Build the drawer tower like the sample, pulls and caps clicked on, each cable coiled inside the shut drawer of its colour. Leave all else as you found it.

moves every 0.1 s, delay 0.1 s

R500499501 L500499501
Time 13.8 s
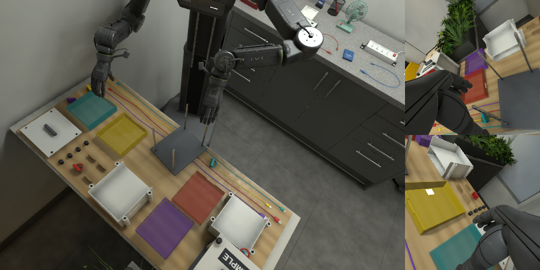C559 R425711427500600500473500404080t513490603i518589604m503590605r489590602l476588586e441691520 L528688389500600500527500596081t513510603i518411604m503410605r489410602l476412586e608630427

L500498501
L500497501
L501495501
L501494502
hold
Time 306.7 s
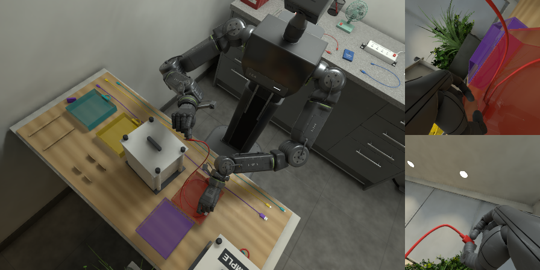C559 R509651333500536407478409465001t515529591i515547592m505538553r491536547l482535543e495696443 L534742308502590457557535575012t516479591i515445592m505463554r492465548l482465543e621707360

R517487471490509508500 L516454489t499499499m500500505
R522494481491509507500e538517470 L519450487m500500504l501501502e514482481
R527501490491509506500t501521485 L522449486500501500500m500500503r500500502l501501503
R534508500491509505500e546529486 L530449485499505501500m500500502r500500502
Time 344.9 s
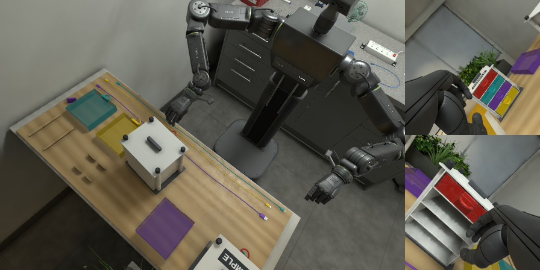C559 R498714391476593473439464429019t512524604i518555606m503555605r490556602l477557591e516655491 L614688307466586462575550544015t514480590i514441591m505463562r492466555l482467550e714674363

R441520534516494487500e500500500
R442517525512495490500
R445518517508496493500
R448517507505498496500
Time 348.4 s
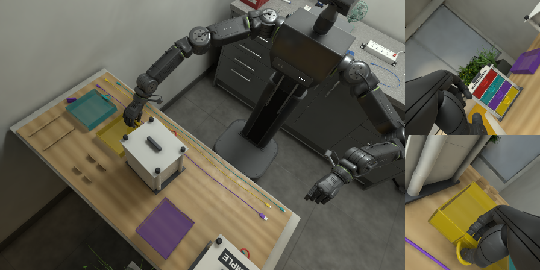C559 R455742404497600496441495419016t512525604i518554606m503555605r490555602l477557591e520674472 L613688307466586462575549544015t514480590i514441591m505463562r492466555l482467550e714676363

Rt500505500i500493500m500494500r500495500l500496500
Rt500504500i500493500m500495500r500495500l500496500
Rt500500499i500496500m500494500r500495500l500496500
Rt500500499i500498498m500494499r500495500l500496500
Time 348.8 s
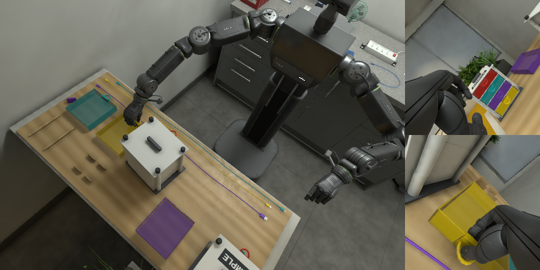C559 R455742404497600496441495419007t512528605i518548607m503548606r490548602l477551591e520674472 L613688307466586462575549544015t514480590i514441591m505463562r492466555l482467550e714676363

Rt502516495i499489496m500496498r500492500l500492500
Rt504531487i499483493m501495497l500492500
Rt506540478i498478490m501493495r501494497
Rm501492495r501491496
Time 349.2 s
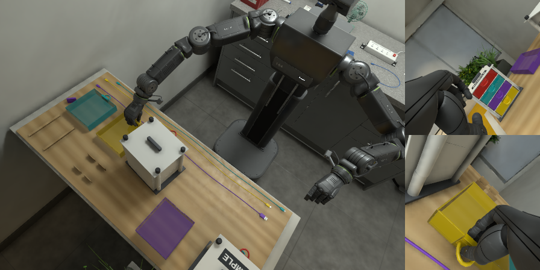C559 R455742404497600496441495419005t513528605i516545606m503545605r489544604l476544592e520674472 L613688307466586462575549544015t514480590i514441591m505463562r492466555l482467550e714676363

Rt506538478i501477489m500491495
Rr501492496
Rt504537478r502491496
hold
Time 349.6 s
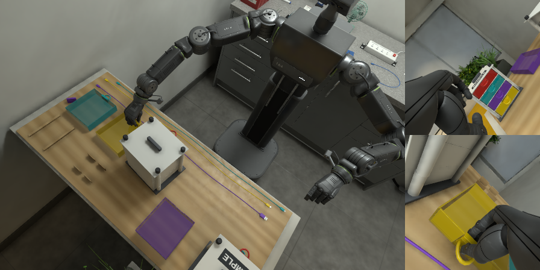C559 R455742404497600496441495419003t514529605i518546606m503545605r488543603l477541591e520674472 L613688307466586462575549544015t514480590i514441591m505463562r492466555l482467550e714676363

hold
R501498502499499501500
R501497502497498502500t503537479m501492496r503490495
R501495502494496504500
R502492502492494505500
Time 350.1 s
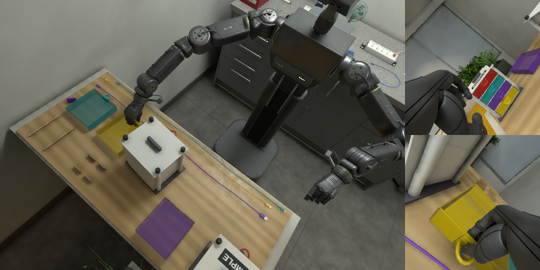C559 R455742404496600494442493419003t514529605i518546606m503545605r488543603l477541591e520674473 L613688307466586462575549544015t514480590i514441591m505463562r492466555l482467550e714676363

R502488502491493506500
R502483503492493506500
R502478503493495504500
R502475502495497503500t501537479i497475487m501493496
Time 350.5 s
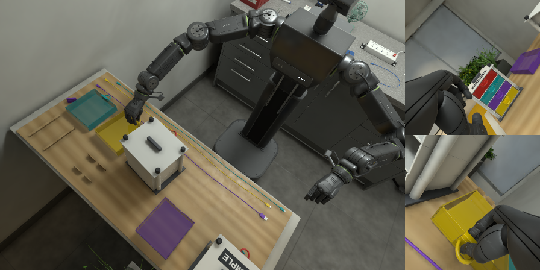C559 R454738404490598484451481415003t515529605i518546607m503545605r488542603l477541591e518673482 L613688307466586462575549544015t514480590i514441591m505463562r492466555l482467550e714676363

R502476501e496488508
R502480501e497488504
R501487501e499491501
Rt500537479r503491495
